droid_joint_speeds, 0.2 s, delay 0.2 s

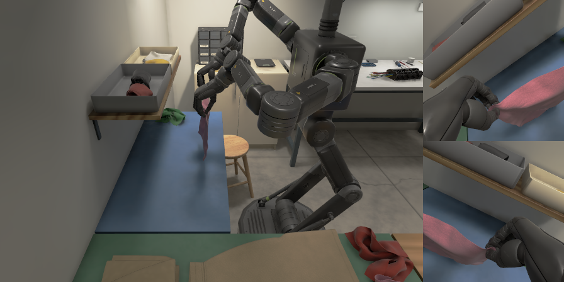R joints 131 31 -136 123 57 -40 116, 449 -75 1081, 3 28 -96, 100 -1 3, 0, tips 15 40 125, 22 52 126, 5 49 126, -13 47 121, -28 49 109. L joints 85 45 -80 124 53 -86 77, 449 127 1081, 3 -5 -100, -100 1 -3, 0, tips 14 -43 122, 22 -54 125, 4 -54 125, -13 -50 121, -28 -52 109. Torso joints 369. Base. Camera 430 1033 1538, -1 -84 -55, -100 1 0

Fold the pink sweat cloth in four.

[-0.16, 0.13, 0.14, 0.13, -0.06, -0.19, -0.02, 1.00, 0.000, 0.000, 0.000, 0.000, 0.000, 0.000, 0.000, 0.000, 0.000, 0.000, 0.000, 0.000, 0.000, 0.000, 0.000, -0.05, 0.04, -0.02, 0.13, -0.01, -0.04, 0.09, 1.00, 0.000, 0.000, 0.000, 0.000, 0.000, 0.000, 0.000, 0.000, 0.000, 0.000, 0.000, 0.000, 0.000, 0.000, 0.000, -0.004, 0.000, 0.000, 0.00]
